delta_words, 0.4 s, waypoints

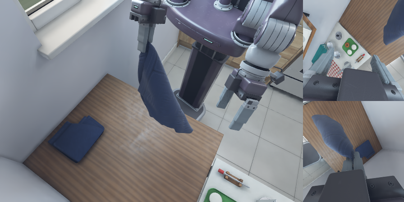R -13 380 414, -15 89 -43, -74 -39 -55, 7. L 236 453 225, -21 86 -46, 0 47 88, 94. Base. Camera 957, 2 86 51, 100 -3 0

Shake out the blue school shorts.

R left 1 up 24 near 7 tipaway 2 ccw 12 tipleft 6 open 1 L right 19 down 4 near 5 tipaway 1 ccw 6 tipleft 2
